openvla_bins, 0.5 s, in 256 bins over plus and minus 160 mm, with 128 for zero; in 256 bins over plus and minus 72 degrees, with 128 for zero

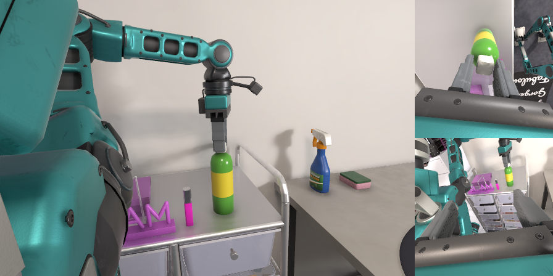R 166 -40 13, -46 1 89, 89 -4 46, 94. L 32 14 619, 6 96 26, -17 27 -95, 35. Camera 357, -6 -96 -26

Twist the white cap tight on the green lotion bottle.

128 128 128 128 128 128 255 128 129 128 128 131 129 0
